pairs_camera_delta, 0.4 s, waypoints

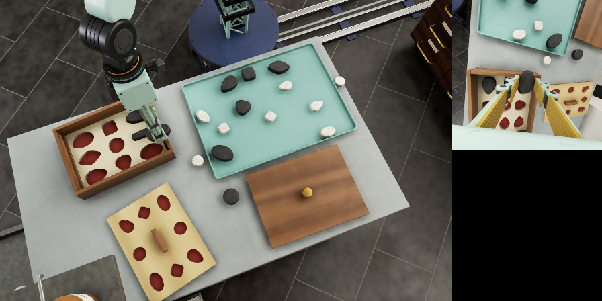R -196 -64 1045, 13 51 85, 40 76 -51, 45. Camera 1083, -2 -33 -94

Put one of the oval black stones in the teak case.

position x=-39 y=+17 z=-5 rotation rx=-1.9 ry=-0.3 rz=-0.7 grip=-6
